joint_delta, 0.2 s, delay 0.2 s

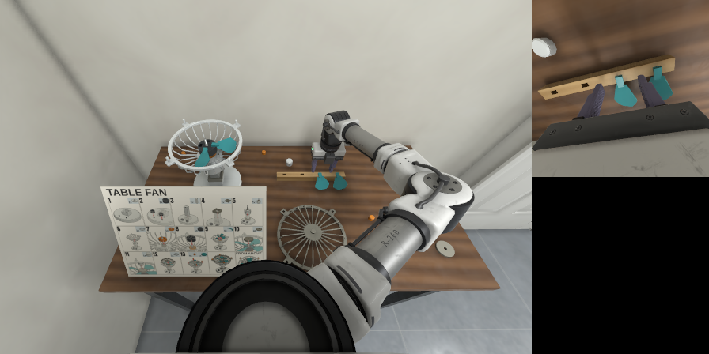R joints 61 89 -104 79 -89 76 19, 788 -224 65, 0 0 -100, -1 -100 0, 60. Torso joints 671. Base. Head 0 52. Camera 246 0 696, 62 0 -78, 0 -100 0

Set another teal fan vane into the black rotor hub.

R495482486491487483499468 E499499
